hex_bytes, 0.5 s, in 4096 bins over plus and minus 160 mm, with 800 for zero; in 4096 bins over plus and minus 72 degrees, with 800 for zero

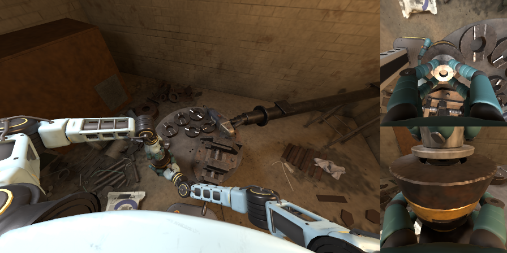R -159 688 262, -67 26 70, 72 0 69, 110, tips 18 -64 131, 19 62 131, -19 54 132, -19 -53 131. L -160 586 262, 0 100 0, 11 0 99, 14, tips 19 15 130, 19 -15 131, -19 -16 130, -19 15 130. Base. Head 9 54. Camera 1472, 0 81 59, 100 0 0

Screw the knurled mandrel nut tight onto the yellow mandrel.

80080080080080080003E8008008008008008008007C88008007F17FE80480D8027EF802E78FF0800800800800800800800800800800800800800800800800800
